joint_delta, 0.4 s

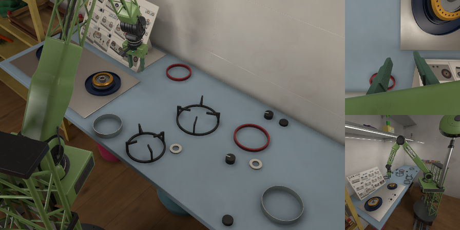R joints 8 37 119 0 24 2, 738 -96 956, 0 0 -100, 17 98 0, 53. Torso joints 698. Base. Camera -628 -684 2077, 69 20 -70, 29 -96 0

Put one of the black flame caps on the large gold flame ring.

R500500500498500502500 B447388408
